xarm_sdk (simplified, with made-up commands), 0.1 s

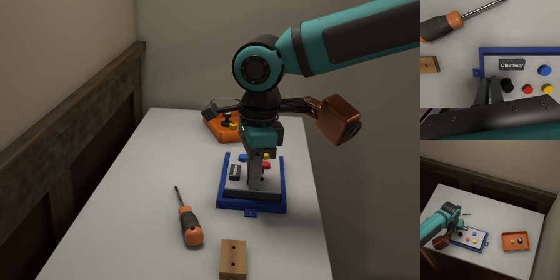R 697 36 52, 0 0 -100, 49 -87 0, 7. Camera 497 747 470, 34 -84 -42, -92 -39 3
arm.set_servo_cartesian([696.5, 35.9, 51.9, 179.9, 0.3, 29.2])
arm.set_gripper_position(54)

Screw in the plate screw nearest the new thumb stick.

arm.set_servo_cartesian([697.4, 36.0, 51.7, 179.9, -0.1, 28.4])
arm.set_gripper_position(3)
